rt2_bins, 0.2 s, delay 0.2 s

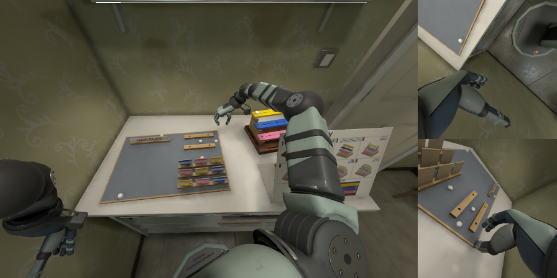R 604 -348 121, 0 0 -100, 46 89 0, 30, tips 12 18 105, 20 61 106, 6 61 105, -8 34 55. L 265 248 226, -71 44 -55, -62 0 79, 81, tips 13 10 103, 18 -89 104, 3 -90 105, -11 -90 102. Base. Head -26 47. Camera 126 -36 606, 61 -30 -73, -43 -90 0

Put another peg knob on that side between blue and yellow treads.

0 132 162 114 126 127 155 159 128 128 128 128 128 128 128 128 128 128 128 128 128 128 128 128 128 128 0 128 128 128 128 128 128 128 128 128 128 128 128 128 128 128 128 128
